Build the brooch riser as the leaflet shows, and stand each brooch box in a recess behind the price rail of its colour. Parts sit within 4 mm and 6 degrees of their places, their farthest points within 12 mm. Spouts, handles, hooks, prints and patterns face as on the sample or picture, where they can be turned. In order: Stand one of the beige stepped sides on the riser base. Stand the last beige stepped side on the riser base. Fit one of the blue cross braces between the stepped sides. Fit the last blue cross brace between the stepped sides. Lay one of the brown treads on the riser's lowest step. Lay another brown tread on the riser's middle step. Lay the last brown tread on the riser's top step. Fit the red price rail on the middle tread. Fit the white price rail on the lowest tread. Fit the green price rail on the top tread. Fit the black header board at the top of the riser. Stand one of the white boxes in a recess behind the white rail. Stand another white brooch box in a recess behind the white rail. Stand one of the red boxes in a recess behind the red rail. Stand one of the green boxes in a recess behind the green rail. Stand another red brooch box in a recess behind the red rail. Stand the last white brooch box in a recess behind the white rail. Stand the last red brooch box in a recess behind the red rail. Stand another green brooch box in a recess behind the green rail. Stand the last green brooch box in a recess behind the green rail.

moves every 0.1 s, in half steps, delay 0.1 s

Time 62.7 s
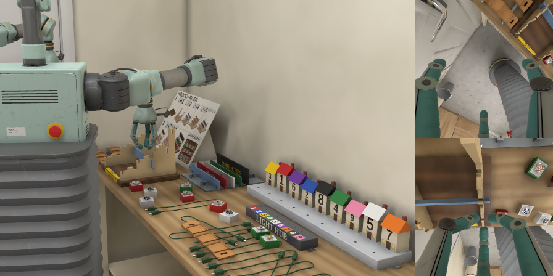C514 R437631746500600499490499400020t500482647i515508646m484509646e493556706 L339581778500600500599500511142t500582647i571459647m429459647e305532717

R556510423503498495500e549504436
R577514461503498495500
R596516498503498495500
R610518526503498495500
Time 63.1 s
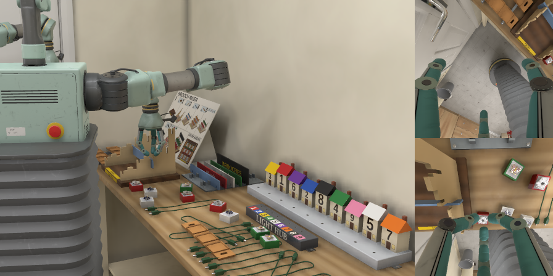C514 R446633732502600500491500400020t500482647i515508646m484509646e502557694 L339581778500600500599500511142t500582647i571459647m429459647e305532717

R619518540504498493500
R622518548504498493500
R622518548505498491500
R622518548505498491500
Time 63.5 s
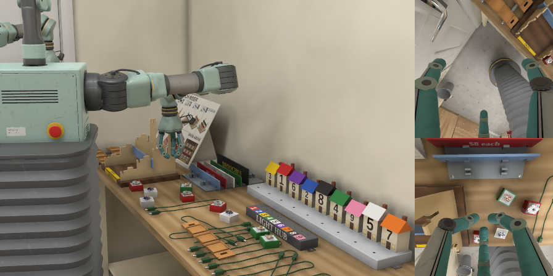C514 R465637737505600502492502400020t500482647i515508646m484509646e507559685 L339581778500600500599500511142t500582647i571459647m429459647e305532717

R616522545506498492500
R608528540e500508500
R584534533505500496500e495506509
R559540522
